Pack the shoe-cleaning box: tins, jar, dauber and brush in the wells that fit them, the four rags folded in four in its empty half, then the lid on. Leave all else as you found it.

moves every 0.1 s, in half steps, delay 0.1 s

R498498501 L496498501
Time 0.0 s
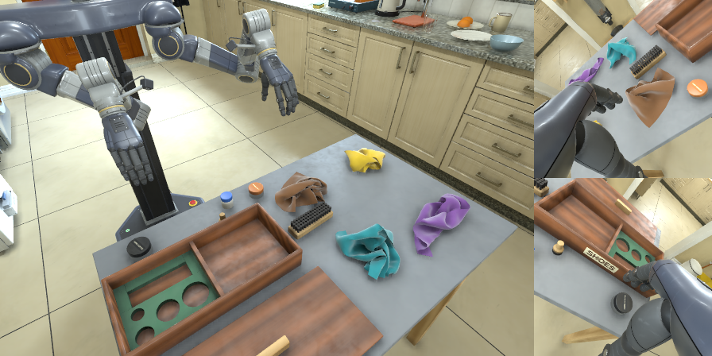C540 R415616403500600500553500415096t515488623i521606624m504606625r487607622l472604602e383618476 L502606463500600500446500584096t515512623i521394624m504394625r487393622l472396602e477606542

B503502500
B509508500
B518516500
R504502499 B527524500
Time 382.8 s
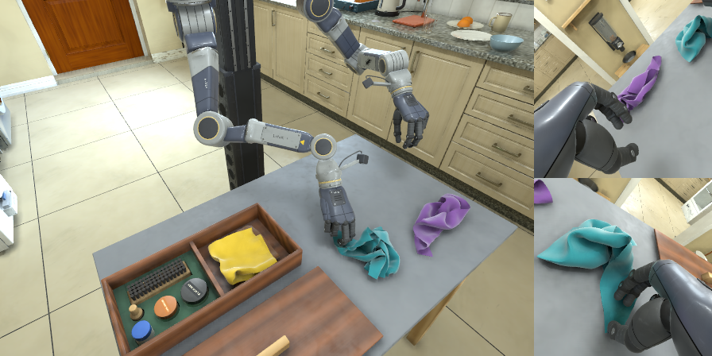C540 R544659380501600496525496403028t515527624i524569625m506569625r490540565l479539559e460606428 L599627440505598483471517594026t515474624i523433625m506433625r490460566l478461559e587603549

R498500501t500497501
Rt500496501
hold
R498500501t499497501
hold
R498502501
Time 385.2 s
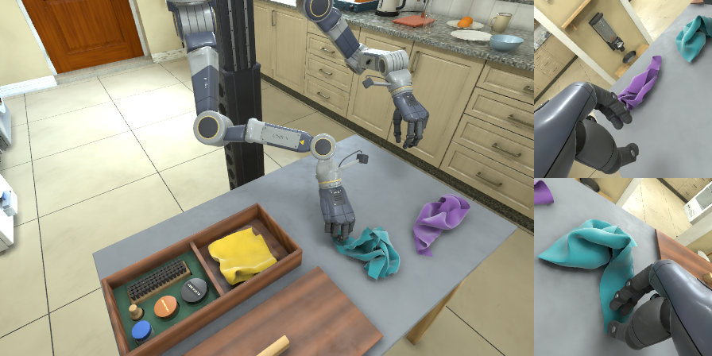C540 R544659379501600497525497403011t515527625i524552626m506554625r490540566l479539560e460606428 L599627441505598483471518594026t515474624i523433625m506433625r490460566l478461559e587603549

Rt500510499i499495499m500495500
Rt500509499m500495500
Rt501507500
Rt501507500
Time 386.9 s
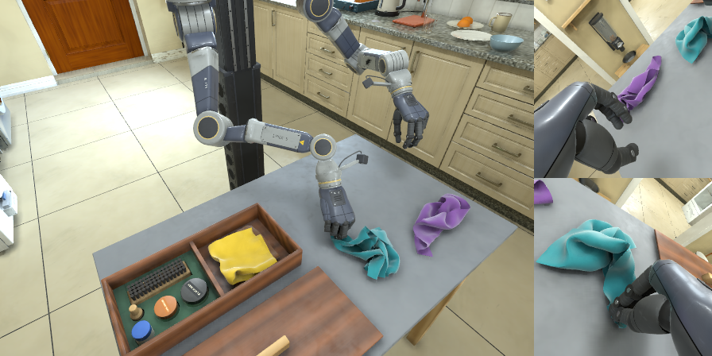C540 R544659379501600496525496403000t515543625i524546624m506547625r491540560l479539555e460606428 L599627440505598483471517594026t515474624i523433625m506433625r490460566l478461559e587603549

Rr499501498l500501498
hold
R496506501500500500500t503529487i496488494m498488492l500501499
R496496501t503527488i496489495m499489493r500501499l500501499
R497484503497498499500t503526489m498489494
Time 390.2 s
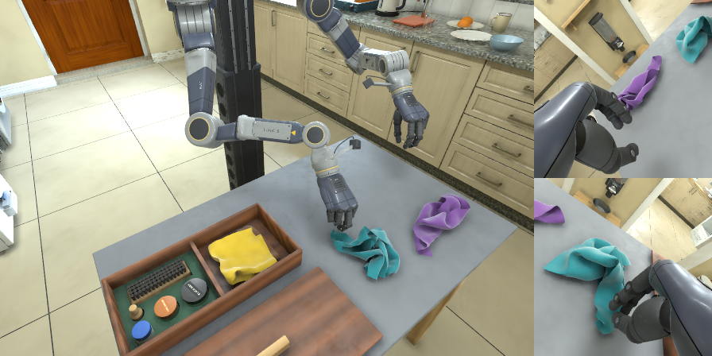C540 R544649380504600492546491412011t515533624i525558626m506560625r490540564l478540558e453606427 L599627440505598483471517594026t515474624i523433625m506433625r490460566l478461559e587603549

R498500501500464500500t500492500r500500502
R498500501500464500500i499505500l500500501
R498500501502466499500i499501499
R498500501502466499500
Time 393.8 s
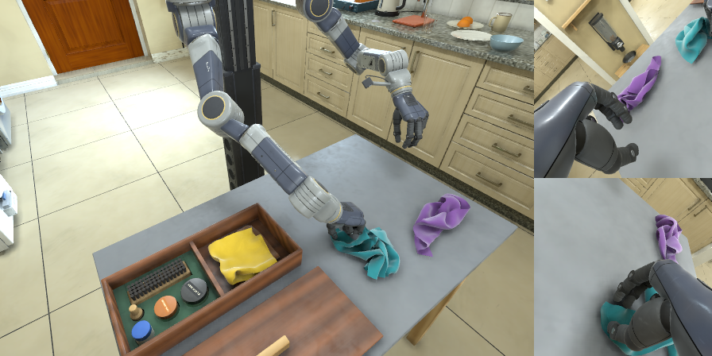C540 R546659380505600502589494545026t515526625i524567625m506567625r490540566l478540559e469588415 L599627441505598483471518594026t515474624i523433625m506433625r490460566l478461559e587603549

R499514503497500505500t500501500
R499514503495500510500
hold
hold
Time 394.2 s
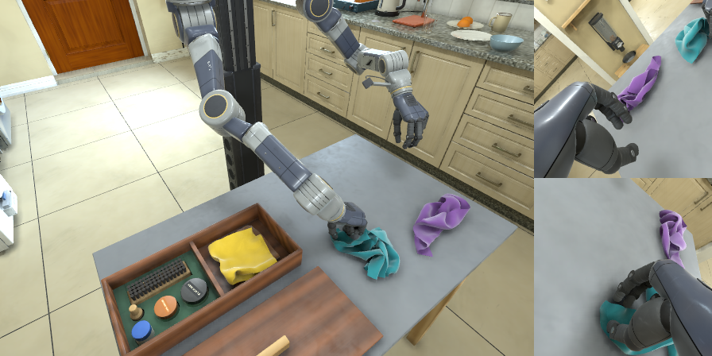C540 R546659380500600500589500545025t516527624i524567625m506567625r490540566l478540559e470587415 L599627440505598483471517594026t515474624i523433625m506433625r490460566l478461559e587603549

R495512504t498501500
hold
Rt498504500i500496500m500496500
Rt499505500i500495500m500495500
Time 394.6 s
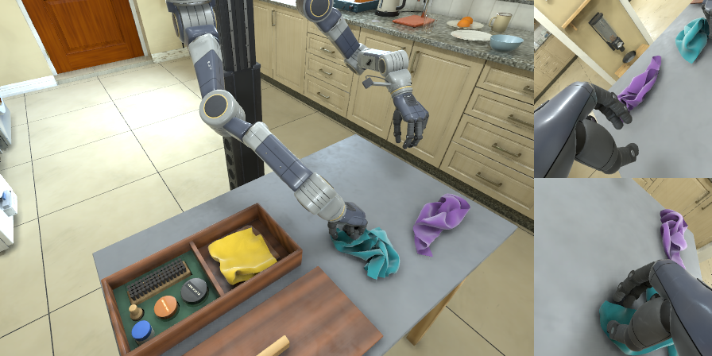C540 R546659380500600500589500545025t516527624i524566625m506567625r490540566l478540559e470587415 L599627440505598483471517594026t515474624i523433625m506433625r490460566l478461559e587603549

Rt499500500i499495500m500495500
Ri499495500m500495500
Ri500495500m500495500
Ri500495500m500495500
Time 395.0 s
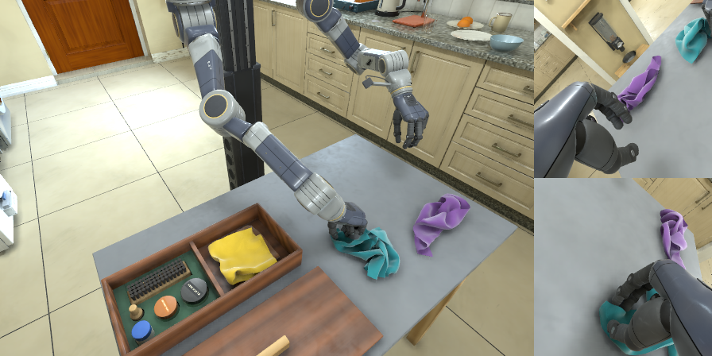C540 R546659380500600500589500545018t516527624i523560625m506560625r490540566l478540559e470587415 L599627440505598483471517594026t515474624i523433625m506433625r490460566l478461559e587603549

Ri500495500m500495500
Ri500495500m500495500
Ri500494500m500495500
Ri500494499m500495499
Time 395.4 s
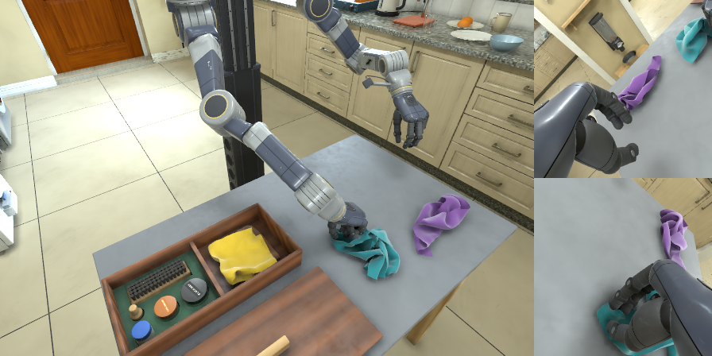C540 R546659380500600500589500545012t516527624i524554626m506554626r490540566l478540559e470587415 L599627440505598483471517594026t515474624i523433625m506433625r490460566l478461559e587603549

Ri500494498m500495499
Ri500496499m500495500
Rt500506499i499499500m500499499
Rt500515496i498495498m500496497r500500498l501500498
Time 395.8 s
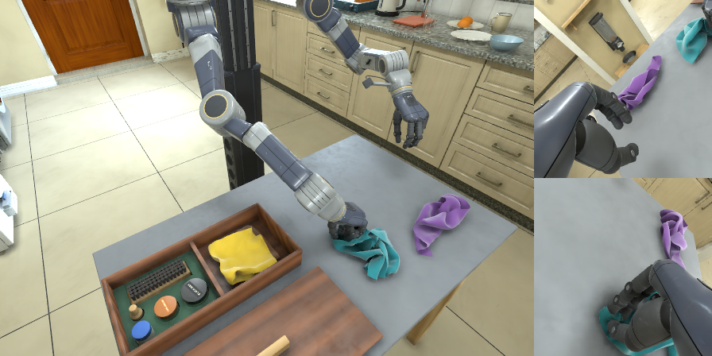C540 R546659380500600500589500545006t516527624i524548625m506548625r490540566l478540559e470587415 L599627440505598483471517594026t515474624i523433625m506433625r490460566l478461559e587603549

Rt501524493i497491496m499492495r500500497
Rt502522493i498493496l501500497
Rm500494497r500500497
Rt502520493i497493497m500494497l500500498
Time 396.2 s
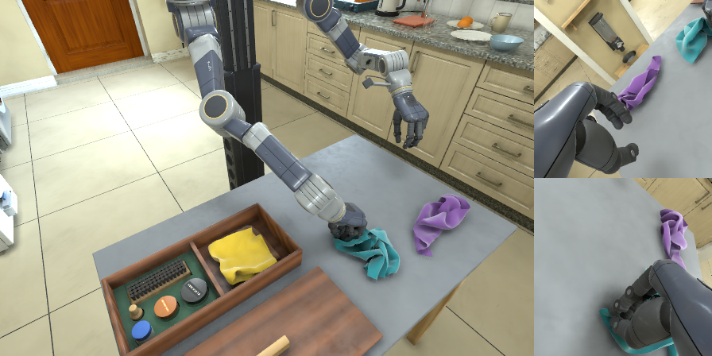C540 R546659380501600500589500545000t515534623i523544623m505544623r491540563l479540556e470587415 L599627440505598483471517594026t515474624i523433625m506433625r490460566l478461559e587603549

Rt502520493m499493496r499500497l500500498
Rt501521493m498491496r499500497l500501498
Rl500501498
Rm498491496r500501497l500501498
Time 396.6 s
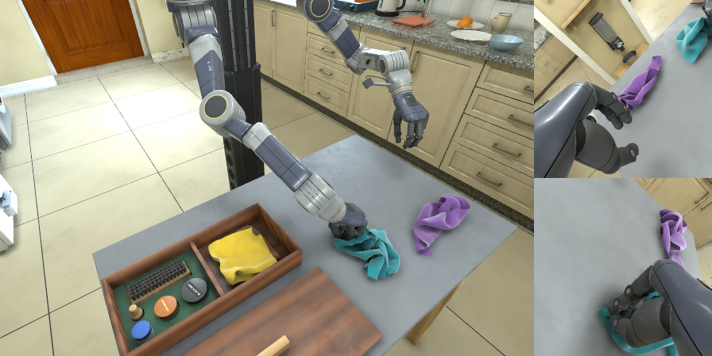C540 R546659380501600500589499545000t516536623i524545624m505544623r490540559l479540553e470587415 L599627440505598483471517594026t515474624i523433625m506433625r490460566l478461559e587603549

Rl500501498
hold
Rr500501499l500501499
R496506506t501521492m499492495
R496496506502502499500r500501499
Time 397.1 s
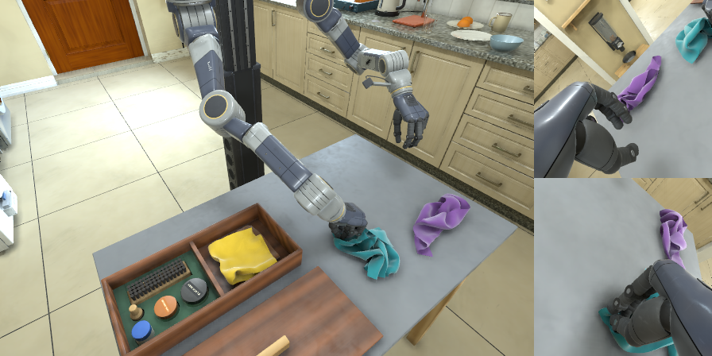C540 R546659380501600500589499545000t516536623i524545624m506544624r490541557l478542551e470587415 L599627440505598483471517594026t515474624i523433625m506433625r490460566l478461559e587603549

R493484504501504497500r500501499
R493474504501506496500
R493470504501506497500
R494470502501506497500e482492491
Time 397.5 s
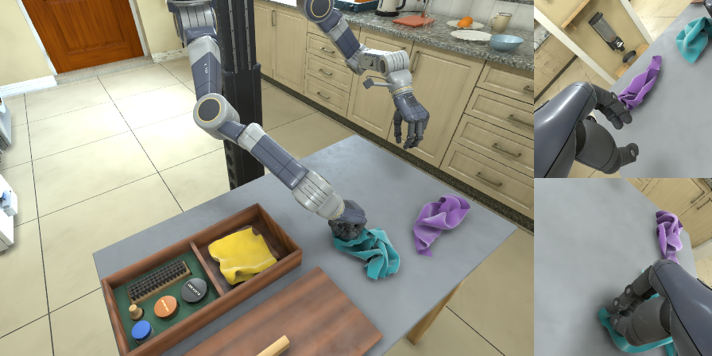C540 R545657380502600500590498543000t516536623i525546624m505544624r490542556l478542551e465589414 L600627440505598483471517594026t515474624i523433625m506433625r490460566l478461559e587603549

R496472501503506497500
R496472501503506497500
R497476503501504497500i495491496
hold
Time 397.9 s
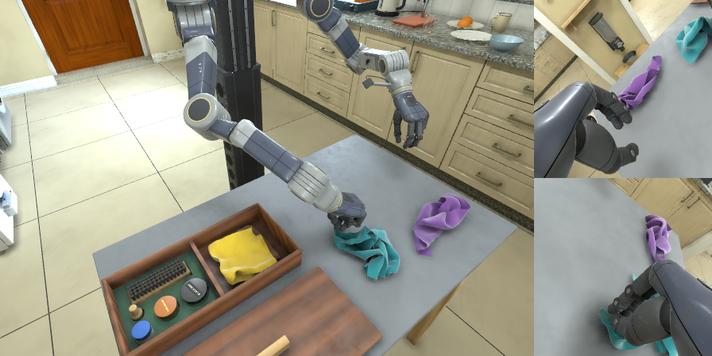C540 R545650380504600502592495538000t516536623i525546624m505543624r490543556l478542551e460588413 L599627440505598483471517594026t515474624i523433625m506433625r490460566l478461559e587603549

R497496503i496490495
Ri498489495
hold
hold
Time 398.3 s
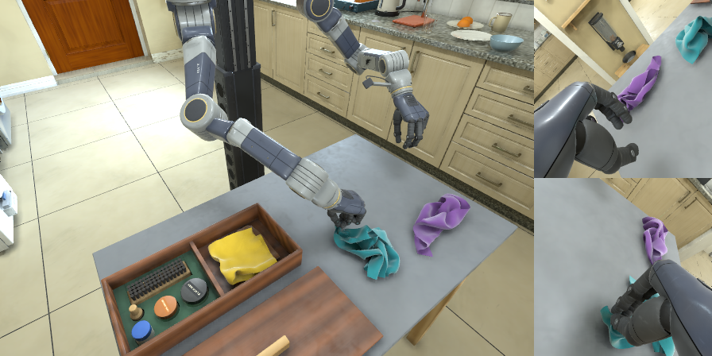C540 R545649381505600502592495538000t515537623i519548625m505543623r490543556l478542551e459588412 L599627440505598483471517594026t515474624i523433625m506433625r490460566l478461559e587603549

hold
hold
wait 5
R501478502499506498500
R503458501499512498500
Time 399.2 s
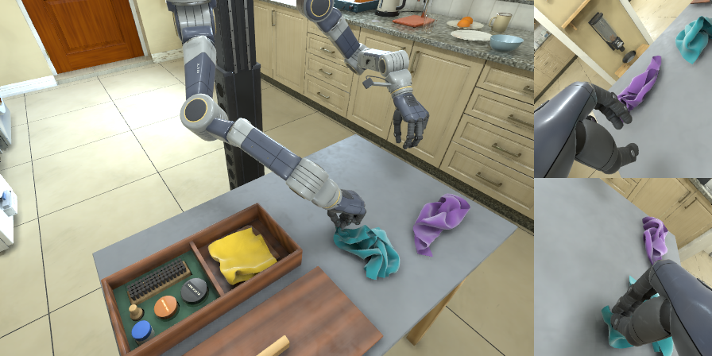C540 R545647381505600502593494536000t515537623i518548625m505543623r490543556l478542551e458588412 L599627440505598483471517594026t515474624i523433625m506433625r490460566l478461559e587603549

R503452501499514498500
R503452503501514497500
R503452503501514497500e482486489
R503452503501514497500
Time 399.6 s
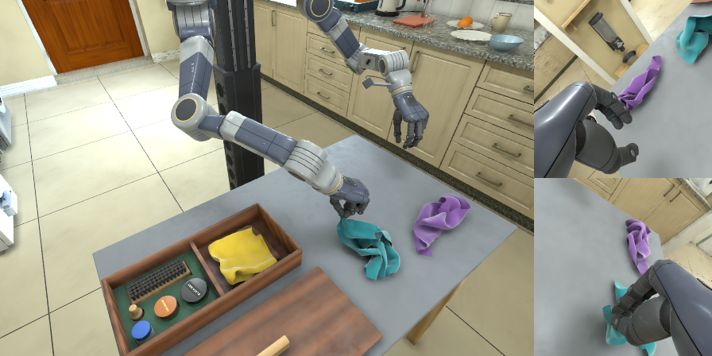C540 R546637381507600501596493526000t515537623i518548625m505543623r490543556l478542551e453586411 L599627440505598483471517594026t515474624i523433625m506433625r490460566l478461559e587603549

R503452503501512497500
R503452501499512498500
R503452503499514498500
R502452506501514497500
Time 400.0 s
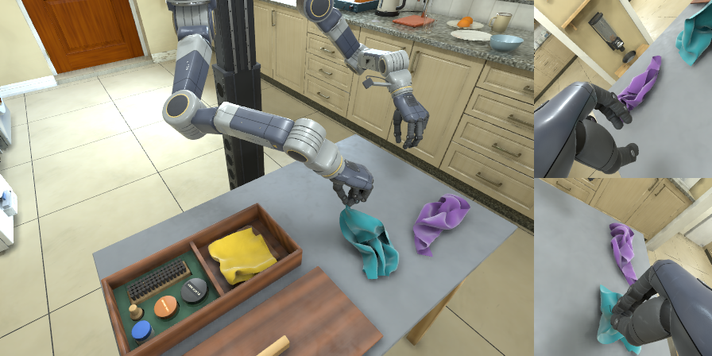C540 R547626381508600501598491516000t515537623i518548625m505543623r490543556l478542551e449584409 L599627440505598483471517594026t515474624i523433625m506433625r490460566l478461559e587603549

R503450508501516496500
R503450508499520492500e479490494
R501452510499522490500
R501452510499522492500
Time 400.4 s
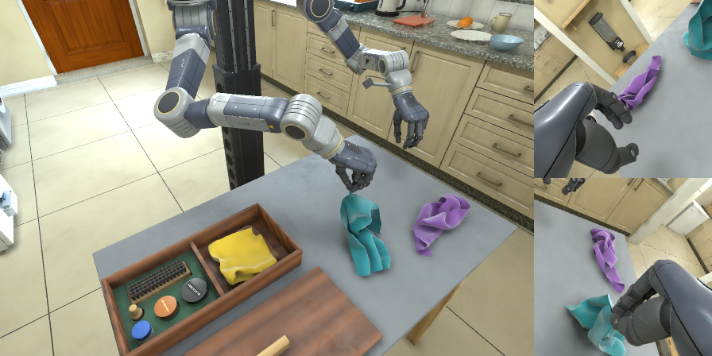C540 R548617382513599499599487503000t516537623i518548625m505543623r490543556l478542551e446582408 L599628440505598483471517594026t515474624i523433625m506433625r490460566l478461559e587603549

R503450509499522492500
R503450509499524490500
R502450512499522490500
R502450512499522492500e490486495
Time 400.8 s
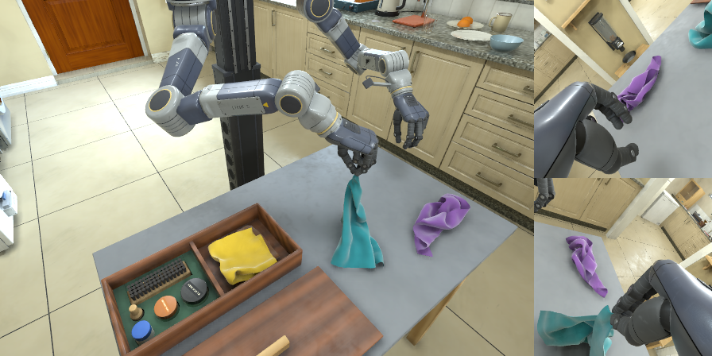C540 R549606384519598496597480486000t516537623i518548625m505543623r490543556l478542551e442581408 L599627440505598483471517594026t515474624i523433625m506433625r490460566l478461559e587603549

R503450514501522491500e492484494
R501450516499522490500
R499452522496520489500
R497452528494518489500
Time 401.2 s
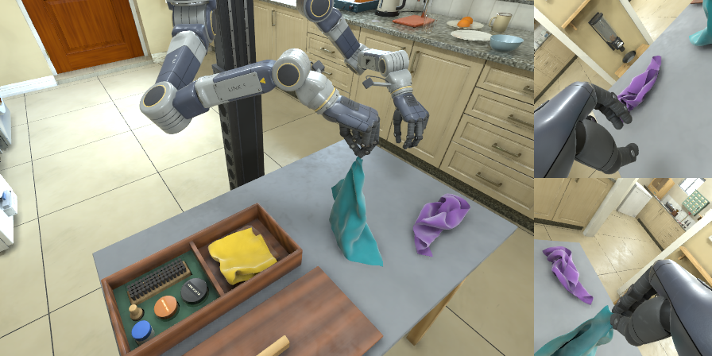C540 R550593387526596490591472469000t516537623i518548625m505543623r490543556l478542551e439578407 L599627440505598483471517594026t515474624i523433625m506433625r490460566l478461559e587603549

R496454531494518489500
R496454533494518487500
R497454535494518487500
R498454537494518487500e511494496
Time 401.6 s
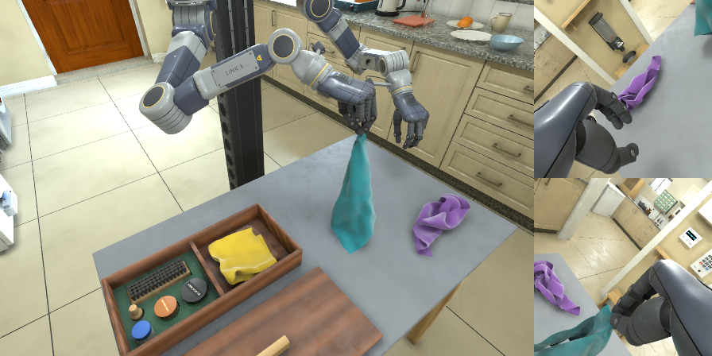C540 R550583394533592482583462458000t516537623i518548625m505543623r490543556l478542551e440579407 L599627440505598483471517594026t515474624i523433625m506433625r490460566l478461559e587603549

R497454535494518489500
R497454535494518489500
R497452535494518487500
R496456533494516489500
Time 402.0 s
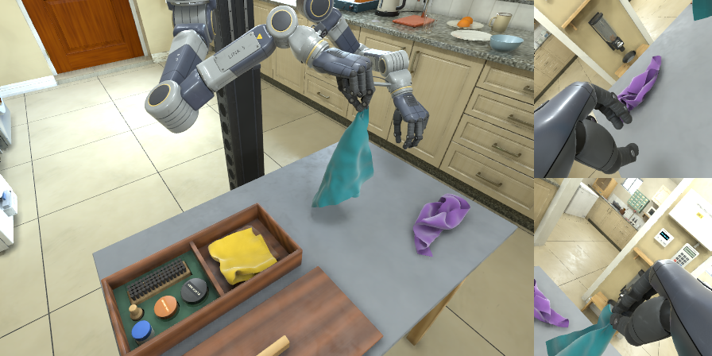C540 R550572401539588472572452449000t516537623i518548625m505543623r490543556l478542551e445577406 L599627440505598483471517594026t515474624i523433625m506433625r490460566l478461559e587603549

R496474520496510493500
R498492507
hold
hold
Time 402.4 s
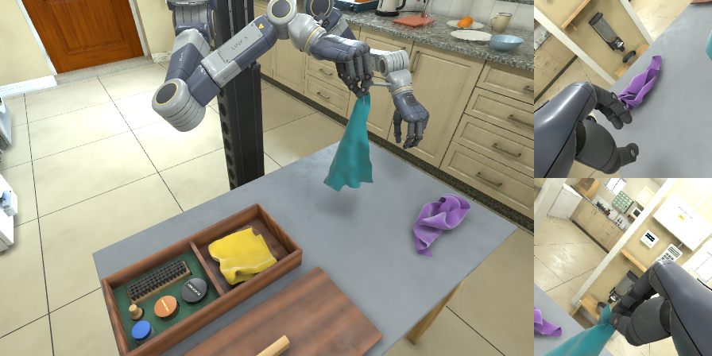C540 R550569403540586469568449447000t516537623i518548625m505543623r490543556l478542551e447576406 L599627440505598483471517594026t515474624i523433625m506433625r490460566l478461559e587603549

hold
hold
hold
hold
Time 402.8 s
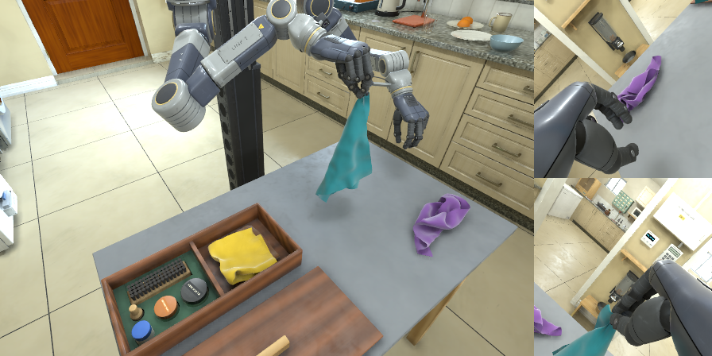C540 R550569403540586469568449447000t516537623i518548625m505543623r490543556l478542551e447576406 L599627440505598483471517594026t515474624i523433625m506433625r490460566l478461559e587603549

hold
hold
hold
hold
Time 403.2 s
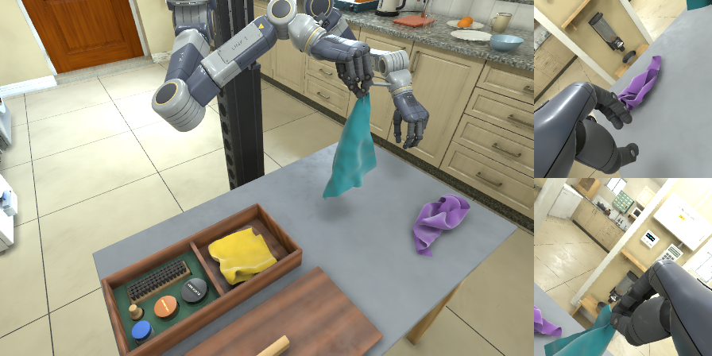C540 R550569403540586469568449447000t516537623i518548625m505543623r490543556l478542551e447576406 L599627440505598483471517594026t515474624i523433625m506433625r490460566l478461559e587603549

hold
hold
hold
hold
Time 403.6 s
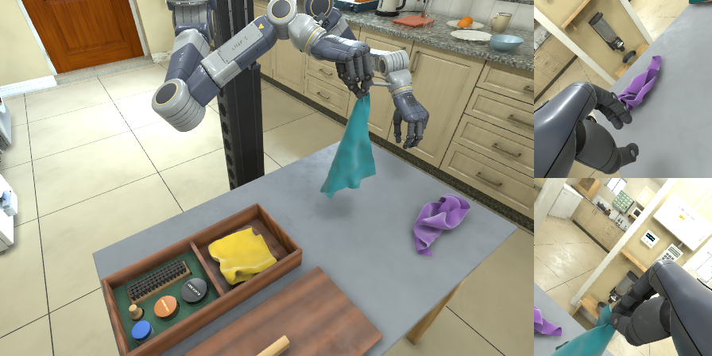C540 R550569403540586469568449447000t516537623i518548625m505543623r490543556l478542551e447576406 L599627440505598483471517594026t515474624i523433625m506433625r490460566l478461559e587603549

hold
hold
hold
hold
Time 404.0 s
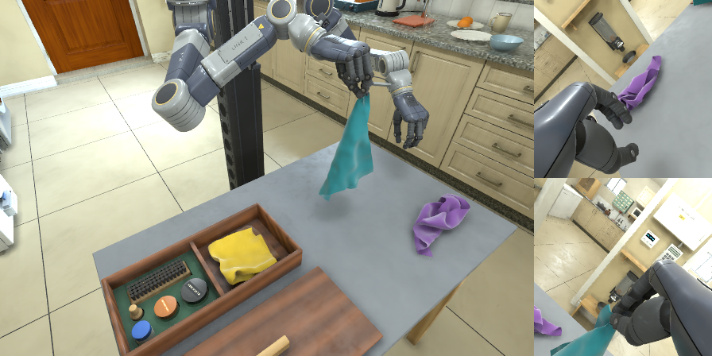C540 R550569403540586469568449447000t516537623i518548625m505543623r490543556l478542551e447576406 L599627440505598483471517594026t515474624i523433625m506433625r490460566l478461559e587603549

hold
hold
hold
hold
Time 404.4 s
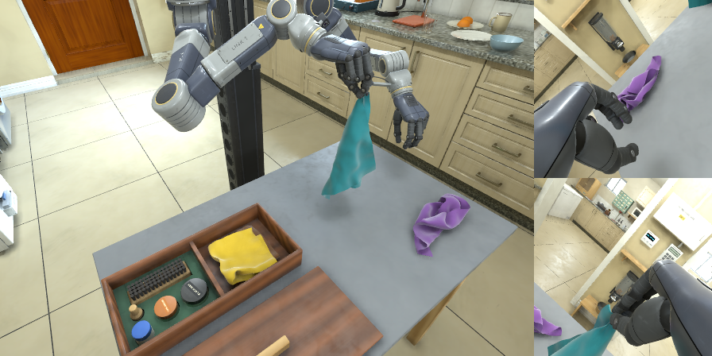C540 R550569403540586469568449447000t516537623i518548625m505543623r490543556l478542551e447576406 L599627440505598483471517594026t515474624i523433625m506433625r490460566l478461559e587603549

hold
hold
hold
hold
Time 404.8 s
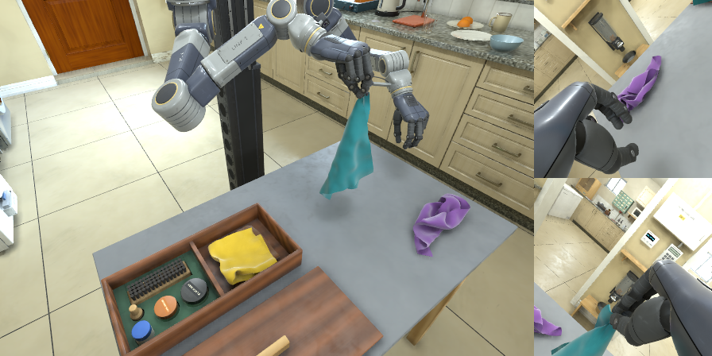C540 R550569403540586469568449447000t516537623i518548625m505543623r490543556l478542551e447576406 L599627440505598483471517594026t515474624i523433625m506433625r490460566l478461559e587603549

hold
hold
hold
hold
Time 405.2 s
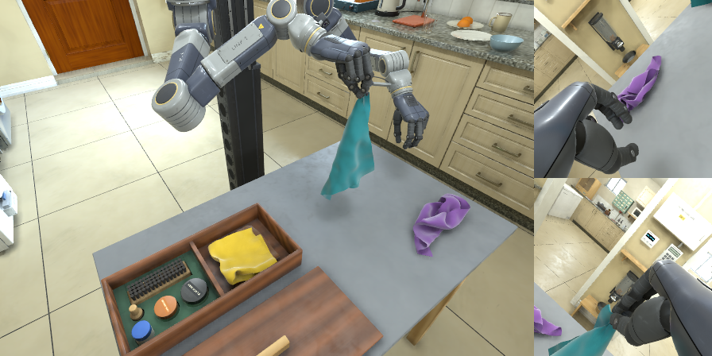C540 R550569403540586469568449447000t516537623i518548625m505543623r490543556l478542551e447576406 L599627440505598483471517594026t515474624i523433625m506433625r490460566l478461559e587603549

hold
hold
hold
hold
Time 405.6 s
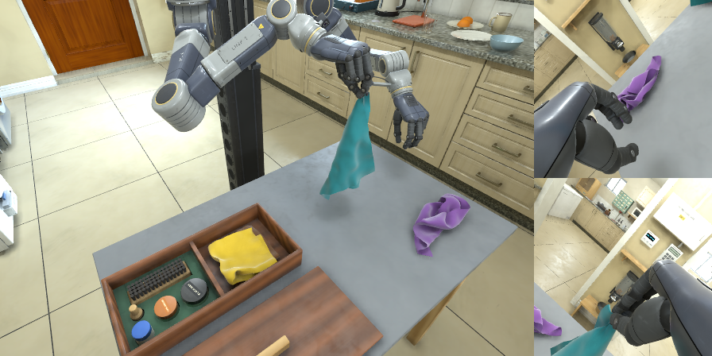C540 R550569403540586469568449447000t516537623i518548625m505543623r490543556l478542551e447576406 L599627440505598483471517594026t515474624i523433625m506433625r490460566l478461559e587603549

hold
hold
hold
hold
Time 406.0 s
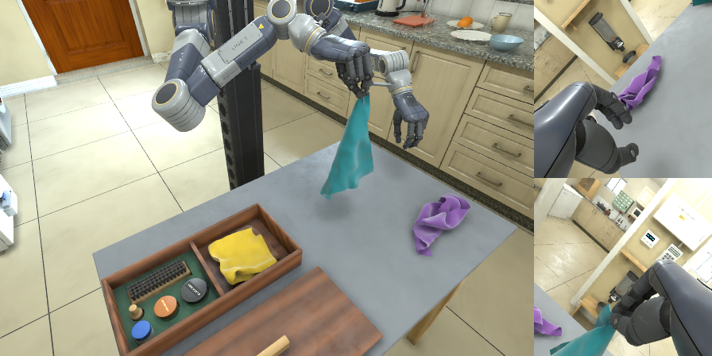C540 R550569403540586469568449447000t516537623i518548625m505543623r490543556l478542551e447576406 L599627440505598483471517594026t515474624i523433625m506433625r490460566l478461559e587603549

hold
hold
hold
L492492488496500514500t500502500i500497500m500498500
L487486475493498530500
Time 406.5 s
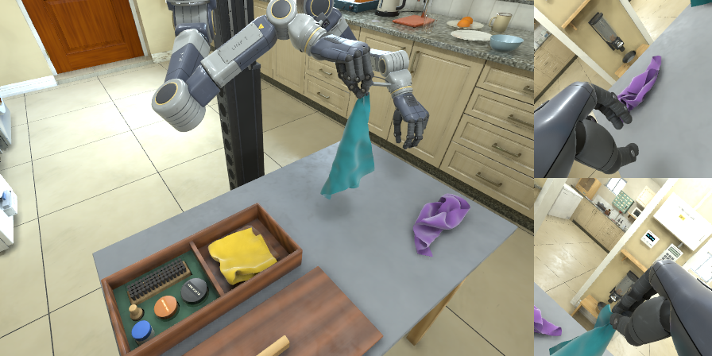C540 R550569403540586469568449447000t516537623i518548625m505543623r490543556l478542551e447576406 L599627440503598483470517594026t515474624i523433625m506433625r490460566l478461559e587603549

L485482469491498535500t500502500m500498500
L485484469491498535500
L486484471491500535500
L484484472491500535500
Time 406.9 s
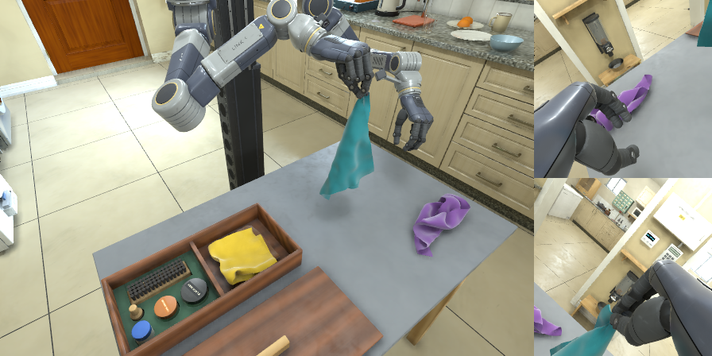C540 R550569403540586469568449447000t516537623i518548625m505543623r490543556l478542551e447576406 L595623432474594476465514592031t515476624i523430625m506430625r490460566l478461559e589602543

L483484470491498535500
L483486470491498535500e504500475
L483486470491498535500
L484486472490498533500
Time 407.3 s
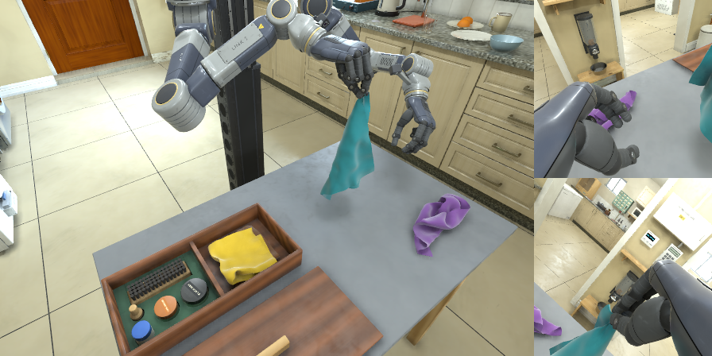C540 R550569403540586469568449447000t516537623i518548625m505543623r490543556l478542551e447576406 L591620424451581469460510591031t515476624i523430625m506430625r490460566l478461559e589603538

L483490474491496530500
L481490475491494528500
L478490474491494528500
L477492476490494527500
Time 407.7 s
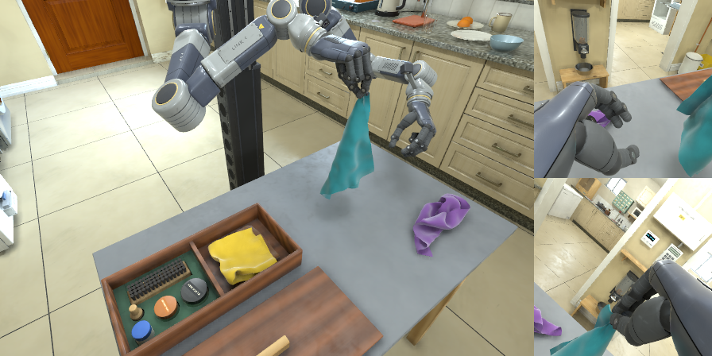C540 R550569403540586469568449447000t516537623i518548625m505543623r490543556l478542551e447576406 L586617418435566462455507589031t515476624i523430625m506430625r490460566l478461559e587605534

L477494476490494527500
L479494475490494527500
L477494476490494527500e485510486
L477492476488494527500
